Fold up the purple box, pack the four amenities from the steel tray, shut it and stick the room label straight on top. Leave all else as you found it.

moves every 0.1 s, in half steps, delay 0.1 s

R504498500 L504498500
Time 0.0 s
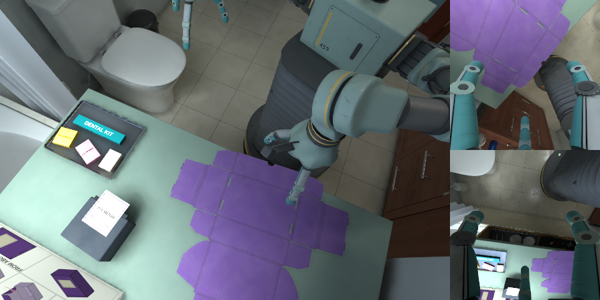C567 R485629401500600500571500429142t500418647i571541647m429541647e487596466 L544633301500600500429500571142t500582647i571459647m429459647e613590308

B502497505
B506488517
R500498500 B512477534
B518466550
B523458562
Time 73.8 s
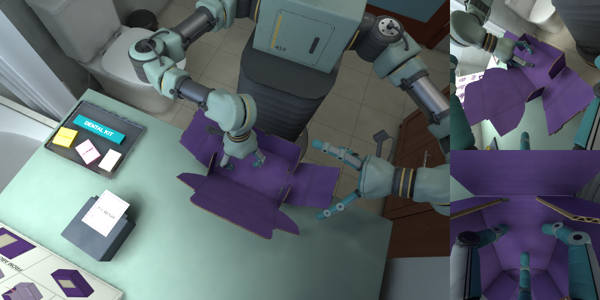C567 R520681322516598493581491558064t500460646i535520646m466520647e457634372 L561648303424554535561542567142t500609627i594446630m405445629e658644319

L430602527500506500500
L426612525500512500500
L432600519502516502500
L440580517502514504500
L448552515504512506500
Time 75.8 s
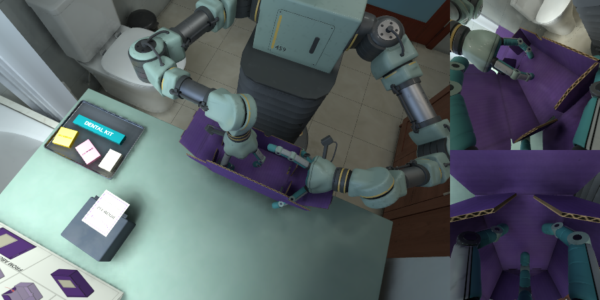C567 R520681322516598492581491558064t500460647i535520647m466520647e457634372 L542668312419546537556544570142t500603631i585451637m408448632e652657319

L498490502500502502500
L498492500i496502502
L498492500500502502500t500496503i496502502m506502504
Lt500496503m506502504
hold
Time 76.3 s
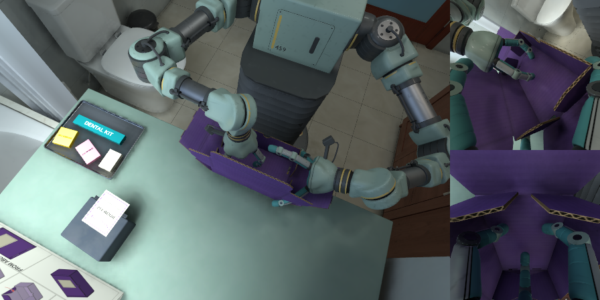C567 R520681322516598492581491558064t500460647i535520647m466520647e457634372 L543667312419545537556544570142t500598635i579454640m413451635e653657319

Lt500496502i498501501m506502503
Lt500496503i497502502m506502504
hold
Lt500497502
Lt500496502i498501501m506502503
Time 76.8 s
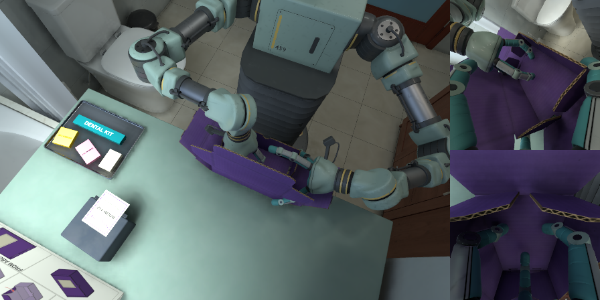C567 R520681322516598493581491558064t500460647i535520647m466520647e457634372 L543667312419545538557545569142t500596637i576456642m415453637e653657319

Ri511506502 Lt500495503i498501501m506503503
hold
Lt501496502
Lt501497502
R498514504 Lt501497502
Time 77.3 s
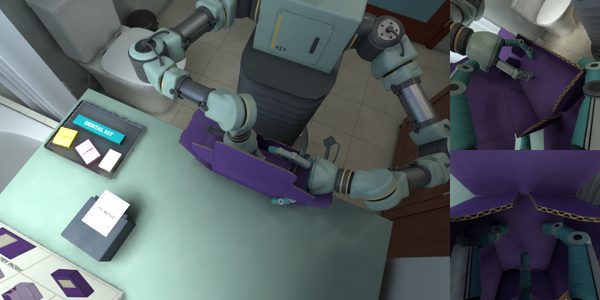C567 R520681322516598492581491558064t500460647i535520646m466520647e457634372 L543667312419545538557545569142t500593639i575457642m418454638e653657319

R496478506
R492436510 Lt501497502m503502503
R476394522 Lt501497502i499501501
R457366537t500505500i498499500m503498500 Lt500497502i497502502m506502504
R433370551496500494500i494497498 Lt500494504i495503504m509504506
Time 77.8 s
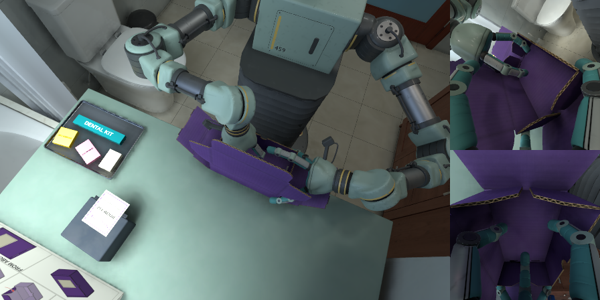C567 R517670324517598492581491558071t500459647i545525649m466520647e455626374 L542667312419545538557545569142t500591640i574457643m420455640e652657319

R411386559494500488500t500505499i493496498 Lt500495503i497502502m507503504
R389406564490500476500i490495499 Li499500501m503503502
R375424568486500466500t500504499i496498499m505497499 Lt500498501i502499500m501502501
R365446572481500458500t500509498i491495498m512493497 Lt500499501m500502501
R361468574481498454500t500500501i499499500m501500500 Lm500502501
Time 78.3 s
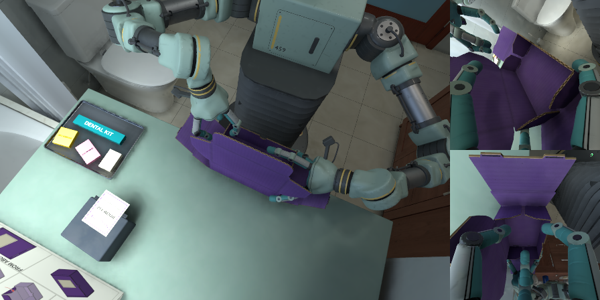C567 R497652336532594485579483559052t500468646i534519646m473516646e438623396 L542667312419545538557545569142t500589642i573458645m423455642e652657319

R357492572479498454500t500496501i498499501m496502501 Li501499499
R359514570479500454500i500500501 Lt500499500m501501501
R373550560479500456500 Li501499499
R395584550479500456500
R430618531483500464500
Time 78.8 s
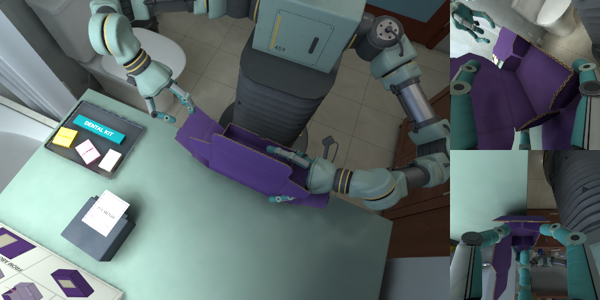C567 R472655348558577474571468563056t500464647i532518647m469518647e426638427 L542667312419545538557545569142t500589642i574457644m421455642e652657319

R464632517488500472500 Li501500500
R488602506492500484500
R500560502 L502498502
R502522502
hold
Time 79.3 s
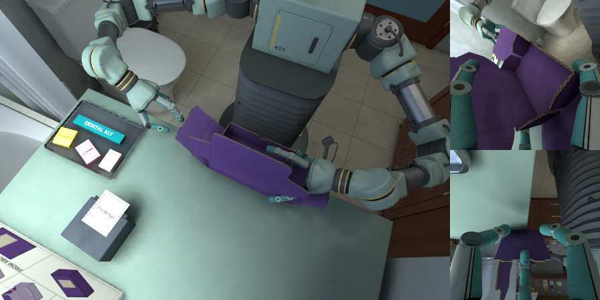C567 R467673349568567469566463565056t500464647i532518647m469518647e425647437 L542667312419545538557545569142t500589642i575457644m422455642e652657319

hold
hold
R528502490498502494500t500496500i503502500m496502500
R556506477496504490500
R582510467494504484500m497502500
R589510463492504484500
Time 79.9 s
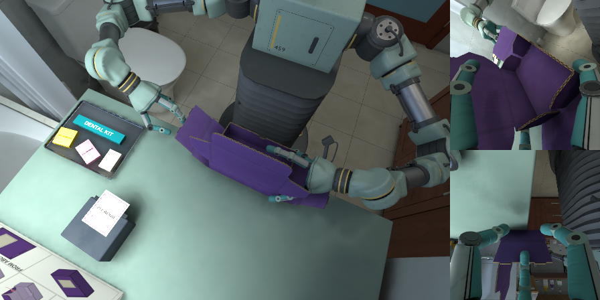C567 R472674348569565468566462565062t500460647i534520647m466519647e425649435 L542667312419545538557545569142t500589642i575457644m422455642e652657319

R583504461494504486500
R575494459494504488500
R567488457496502492500
R563484457496500494500
R556484465
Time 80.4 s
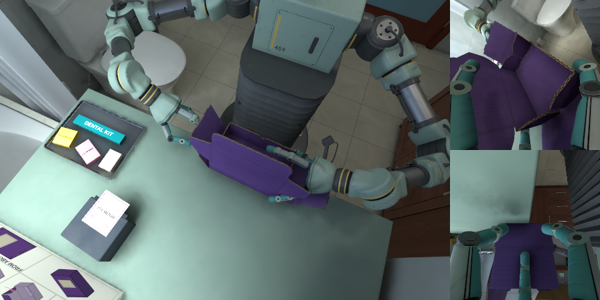C567 R487674339573558464564459565064t500460647i535520647m466520647e427654427 L542667312419545538557545569142t500589642i575457644m422455642e652657319

R544482475498500498500t500502500i498499500m501499500
R536484483t500501500i499499500m500499500
R530486488m499500500
R530492488
R530496488
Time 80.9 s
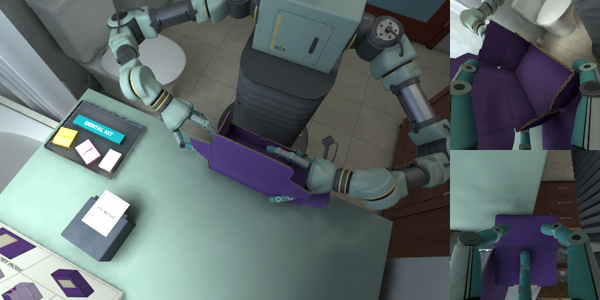C567 R495671334574556464563459565060t500461647i534519647m469518646e428655420 L542667312419545537557545569142t500589642i575457644m420455641e653657319

R532502488m496502501
R530504488m494503502
R524504492m491504503
Rm489505504
R514506498m487506504
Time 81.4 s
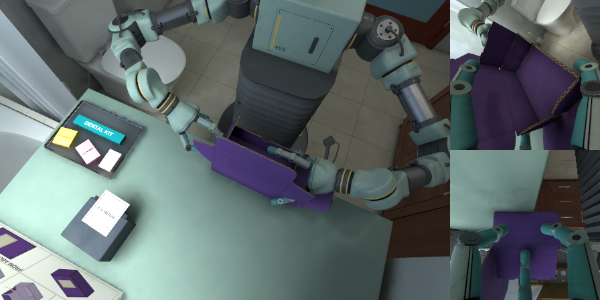C567 R498671332574556463563459566057t500461647i534519647m474516644e429656418 L543667311419545537556545569142t500591641i575457644m416453639e653657319

Rm485507505
Rm484508505
Rm483508505
Rm482509504
Rm482509504
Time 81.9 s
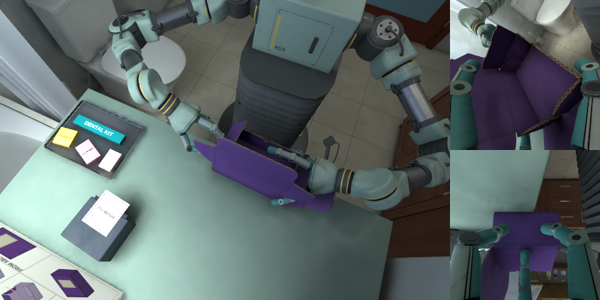C567 R499672332575555463563459566061t500461647i534519647m467519647e430656417 L543667311419546537557545569142t500592641i575457644m416453639e653656319

Rm485508502
hold
Rm500500499
Rm504498500
Rm507496500
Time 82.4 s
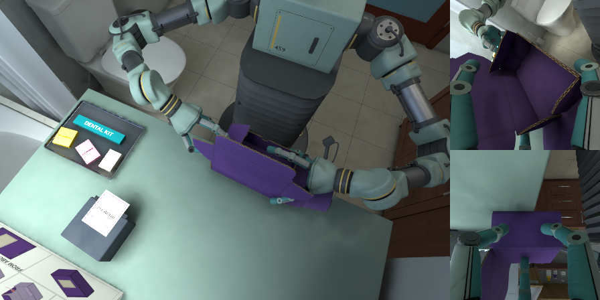C567 R500672332575556463563459566072t500461647i534519647m453526648e430656417 L542667312419545537557545569142t500591641i575457644m418453640e653657319

Rm510495500
Rm512494499
Rm513493498
R500500502m513493498
Rm512493498
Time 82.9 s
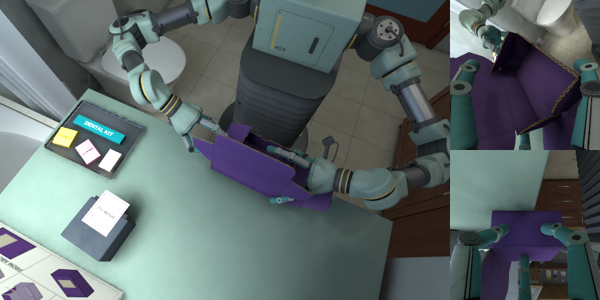C567 R500672332575556463563459566066t500461647i534519647m461522647e430656417 L542667312419545537557545569142t500590641i575457644m418453640e653657319

Rm511494498
Rm510494498
Rm509495498
hold
Rm508495499
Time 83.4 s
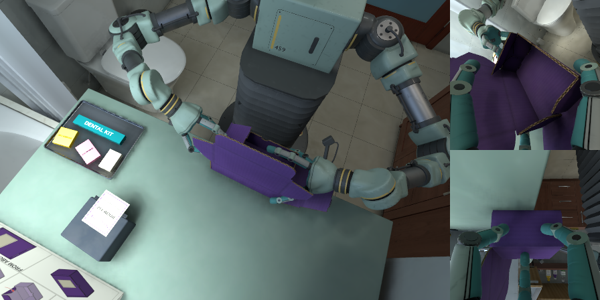C567 R500672332575556463563459566062t500461647i534519647m466520646e430656417 L542667312419545537557545569142t500590641i575457644m418453640e652657319

R506504498
R512506494m508496499
R516510492504502506500
R516512492506502512500t500501500i499499500m505497500
R514512496510502522500m501498500
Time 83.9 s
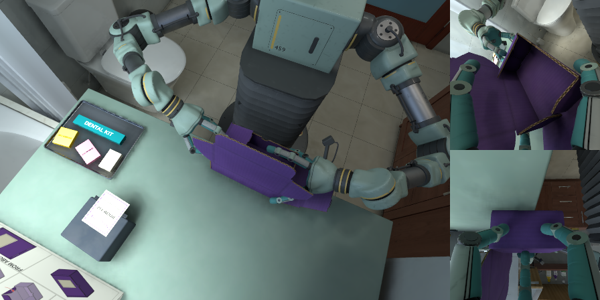C567 R502673331573558464565460565058t500461647i534519647m471518646e430656415 L542667312419545537557545569142t500590641i575457644m418453640e652657319

R512510496514500528500t500503500i497499500
R510508498519500536500t500504499i495498499m503497500
R512504496521500542500t500506499i492496498m507496499
R512504496523500548500t500504499
R512502496523500550500
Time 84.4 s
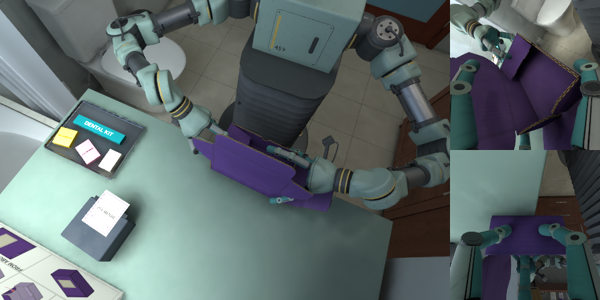C567 R503674330559576471572467561050t500466646i530516646m472516645e432647405 L542667312419545537557545569142t500590641i575457644m418453640e652657319

R510506498523502546500
R508510498521502540500
R506516498521502540500
R506518498521500542500
R506518500521500542500
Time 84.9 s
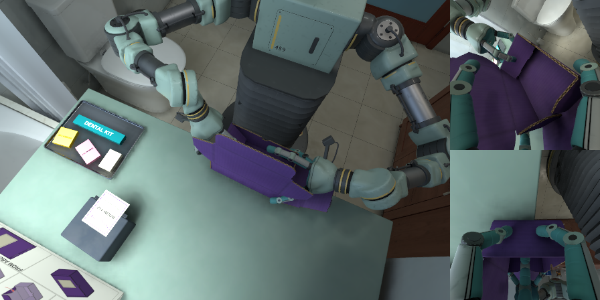C567 R504677330533593484580482557046t500467646i527514645m473516645e438635393 L542667312419545537557545569142t500590641i575457644m418453640e652657319

R504516500519500540500t500505499i494498499m507495499
R502514500519500538500t500506499i493497499m508495499
R502514500517500536500t500507499i492497498m509494498
R502514500517500536500t500507499i492496498m509494498
R502516500517500536500t500507498i491496497m510494497
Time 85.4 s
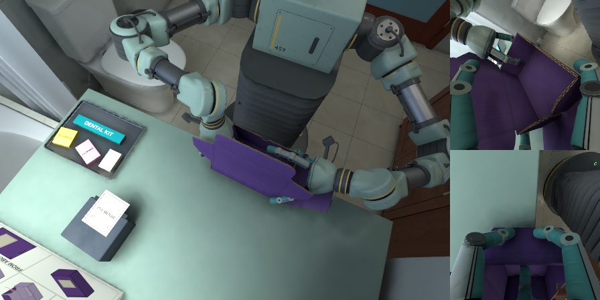C567 R504679329509599495583495556033t500474645i521510644m480512644e447626382 L542667312419545537557545569142t500590641i575457644m419453640e653657319

R502516502514500528500t500508498i491496497m510494497
R500516502i490496497m511493496
R498514504t500509497i489497496m512493496
Rt500510497i488497496m513492496
R496512504t500511496i488497495m514492495
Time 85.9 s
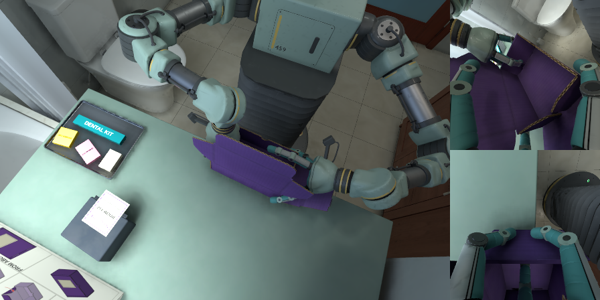C567 R504680329500600499583500555030t500475645i519508644m480512643e452622378 L543667312419545537556545569142t500590641i575457644m419453640e652657319

Ri487496495m515491495
R498510504t500512495i486496494m516490493
Rm517489493
Rt500513495i486497494m518488492
Rt500514494i485497493m519487491
Ri484497492m520487490
Rt500515493i483497492m521486489
Rt500516493i482496492m522485489
Rt500517492i481496491m522484488
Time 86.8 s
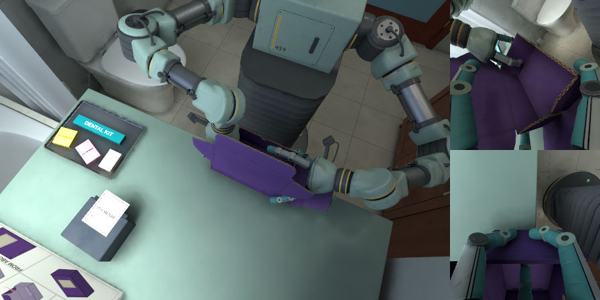C567 R504680329500600499583500555027t500476644i518506643m481512643e452622378 L543667312419545537556545569142t500590641i575457644m419454641e652657319

hold
Rt500518492i480496490m523483487
Rt500518491i479496489m524483486
Rt500519491i479496488m525482485
Rt500519490i478496488m526482484
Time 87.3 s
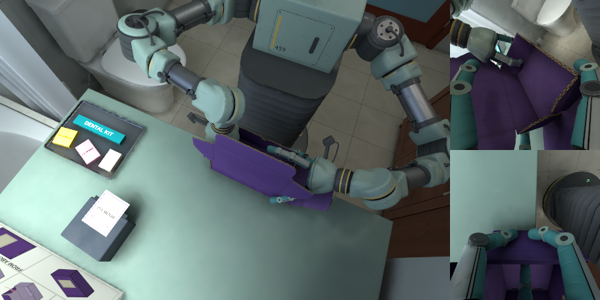C567 R504680329500600499583500555026t500477644i516505643m481512643e452622378 L543667312419545537557545569142t500590641i575457644m419454641e653657319

Rt500520490i477496487m526481484
hold
Rt500521489i476495486m527480482
hold
hold
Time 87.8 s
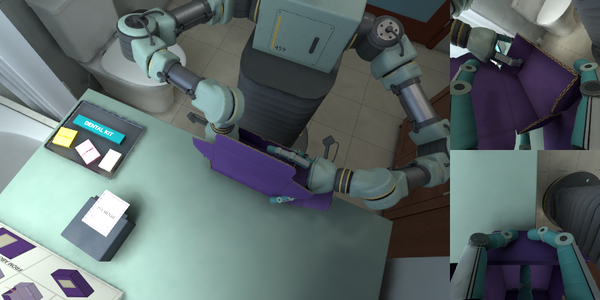C567 R503680330500600500583500555021t500480643i515504642m483510642e452622378 L543667312419545537557545569142t500590641i575457644m419454640e653657319

R502504502506500512500
R502500500510500520500t500518491i477497488m524484485
R504496500510500520500
hold
R502498502
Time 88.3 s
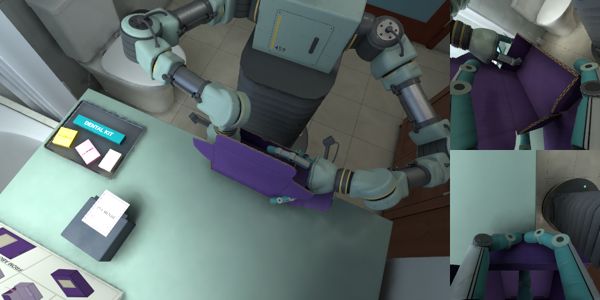C567 R503680330492600504583504555008t500486642i509501640m489505640e456618375 L543667311419545537557545569142t500591641i575457644m419454640e653657319

hold
hold
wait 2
R500508502494498490500
R500514502490498482500
R500522502490500480500
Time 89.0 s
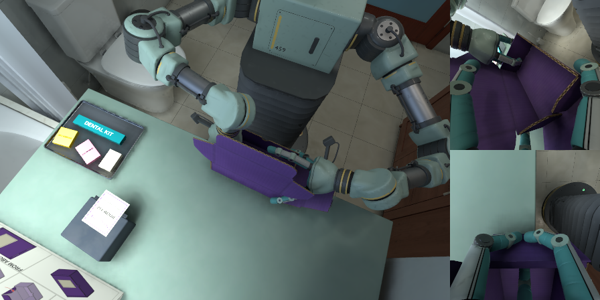C567 R503680330492600504583504555008t500486642i509501640m489505640e455620376 L543667311419545537557545569142t500591641i575457644m419454640e653657319

R500526502
R502526502t500516491i480493486m523488485
R502522502
R504514502
R504506504
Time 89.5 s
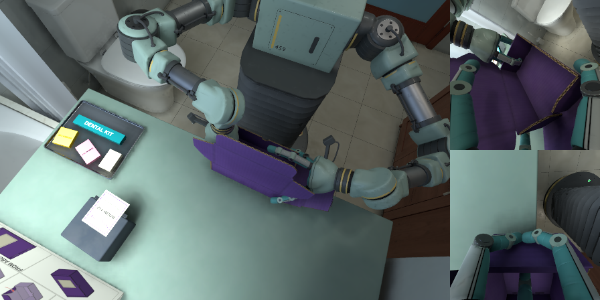C567 R503681329499600499584501554006t500487641i508498639m490506640e452622378 L543667312419545537557545569142t500591641i575457644m419454640e653657319

R504504504t500514492i483496488
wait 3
Lt500499501m502501501
Lt500501500m500500501
Lt500501499i501499499m499499499
Lt500502498i503498498m498499498
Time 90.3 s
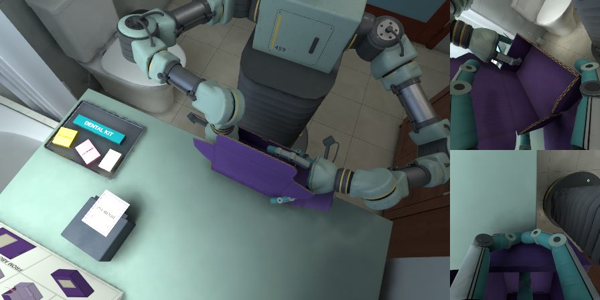C567 R503681329500600500584501554006t500487641i507497638m490506640e452622378 L543667312419545537557545569142t500593640i575457644m417453639e653657319

Lt500503497i504498497m498498497
Lt500507494i510494492m494496494
Lt500512490i513493490m493495493
Ri483498489 Lt500508494i510494492m495497496
Lt500503498
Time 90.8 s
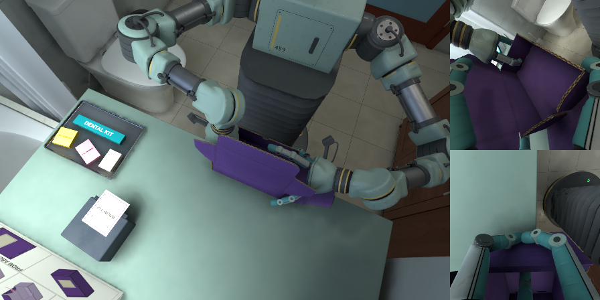C567 R503681329500600499584501554006t500487641i507497638m490506640e452622378 L542667312419545538557545569142t500603632i586451636m411449633e652657319

Lt500499501
hold
Lt500499501
hold
L502498500
L504498500
Rm522485484 L508498498
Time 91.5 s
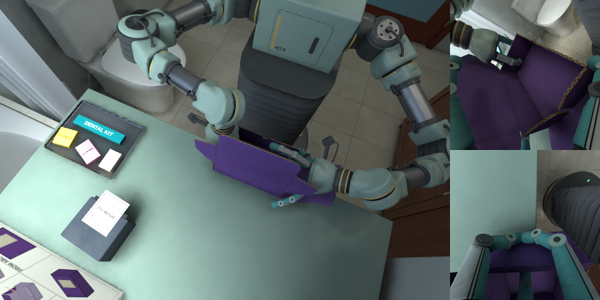C567 R503681329500600499584501555006t500487641i507497638m490506640e452622378 L543667312419545538557545569142t500603632i589449633m410448633e653657319

L512496498
L518494496498502496500
L532482490496504494500
L548466479496504490500
L562444471494502488500
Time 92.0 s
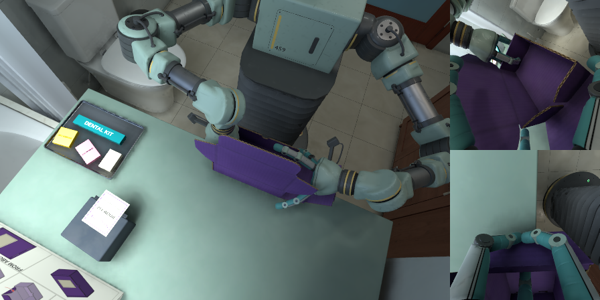C567 R503681329500600499584501555006t500487641i507497638m490506640e452622378 L548665309421548538559544568142t500603632i589449633m410448633e655655319

L570422467494500486500
L580412467494498486500t500491507i493504506m507504506
R500506504 L594412467496492490500t500488509i489506508m510506508
L608420466498488494500t500488509
L620432468500486498500t500489507i490506507m508504505
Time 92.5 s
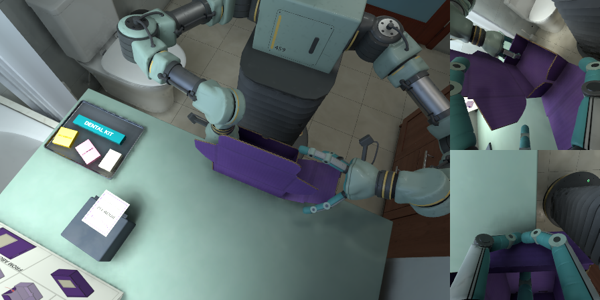C567 R503681329500600499584500555006t500487641i507497638m490506640e452622378 L565650302423554533559542569142t500591642i580454640m419453640e662643321

L628444472500484500500t500490506i490506507m512507507
L634458476500484500500t500491504i491505505m511507506
L616472482492492502500t500493502i491505503m509505504
L580488487476510506500t500494501i491505501m508504502
Ri483499490 L542500493460526509500t500496500i489507500m512507501
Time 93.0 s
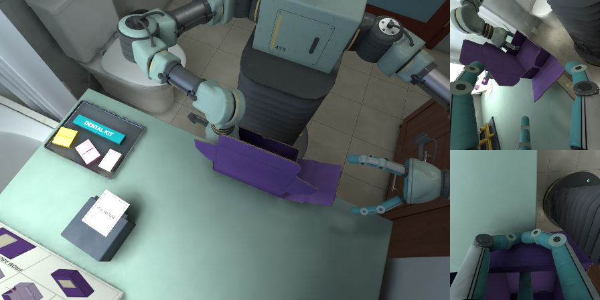C567 R504681329500600499584501555006t500487641i507497638m490506640e452622378 L586643297420554527554545571140t500578647i567461647m432460646e676639331

L516508496450536511500t500496500i490506500m511507501
L506510496446540511500t500492500i490506500m510506500
L504512498446540511500t500490500i489506500m510506500
L506512498444540511500t500491500i489506500m510505500
L506512498444540511500t500492500i489506500m510506500
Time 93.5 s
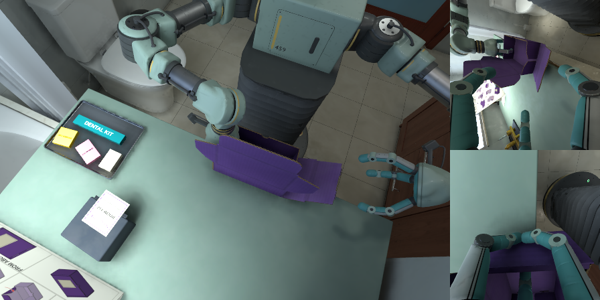C567 R504681329500600500584500555005t500487641i507497639m490506640e452622378 L589646296423558527564568536106t500566647i550471646m448470647e676639331

L506512498444540511500t500492500i489506500m510506500
L506512498446540511500t500492500i489506500m510506500
Rm521484484 L506512498446540511500t500491500i490506500m510506500
L506510498446542511500t500490500i491506500m510506500
L506510498444542511500t500490500i496503500m505503500
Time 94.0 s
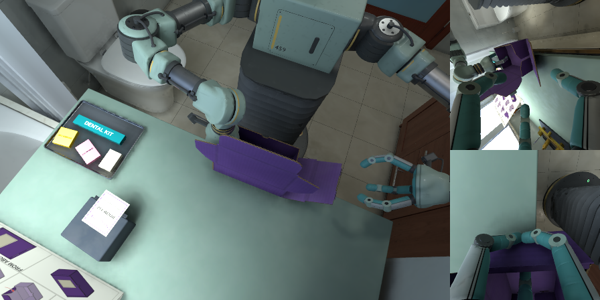C567 R504681329500600500584500555006t500487641i507497639m490506640e452622378 L591649295426562526561578487072t500551647i534481647m464480647e676639331

L506510498444542511500t500491500i496502500m505502500
L506512498444540511500t500489500i498501500m504502500
L506512498444540511500t500499500m502501500
L506512498444540511500t500492498i489506497m512507497
L506510500446540511500t500496500i499500500m501501500
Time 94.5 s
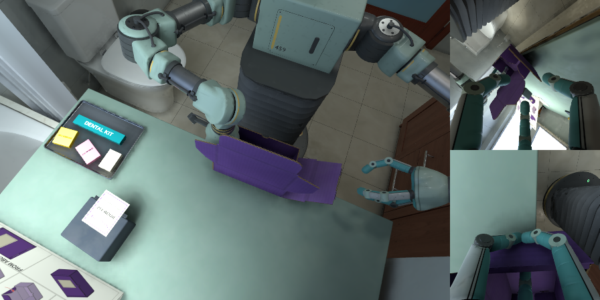C567 R504681329500600500584500555006t500487641i507497639m490506640e452622378 L592651294427565522547571448058t500542647i529483646m470482646e676640331

L506510500446540513500t500495500
L506512498446540513500t500497500i505497501
L506512498444542511500t500498500
L506512498444542511500
Ri483500490m521483483 L504508500454534509500
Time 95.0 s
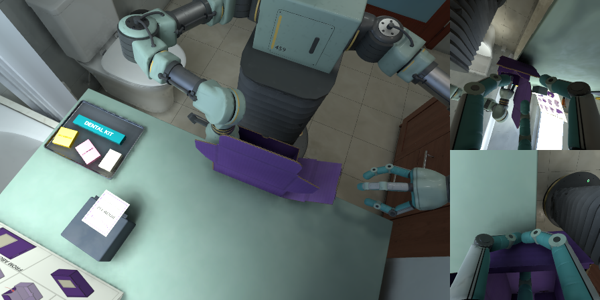C567 R504681329500600500584500555006t500487641i507497639m490506640e452622378 L594654293428566518523548416056t500536647i531482646m469482647e678641333

L504506500470522506500
hold
hold
hold
hold
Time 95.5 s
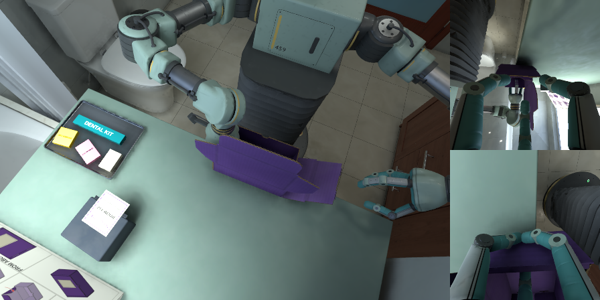C567 R504681329500600500584501555006t500487641i507497639m490506640e452622378 L594655293427567517513538408056t500536647i531482646m469482647e679641334

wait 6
L494520500
L488562496
L486580494
L488566496
hold
Ri482501490
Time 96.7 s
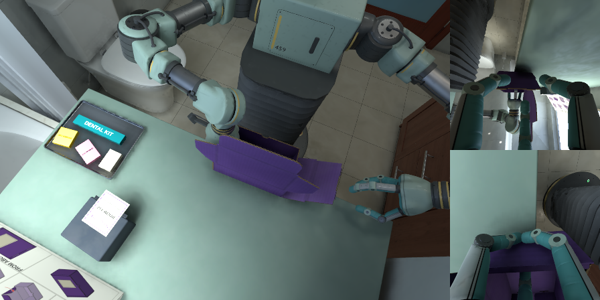C567 R504681329500600500584500555006t500487641i507497639m490506640e452622378 L593665292427567517513538408056t500536647i531482646m469482647e679645334

L496516502
L492542500
L490552500
L492542502
L494520502
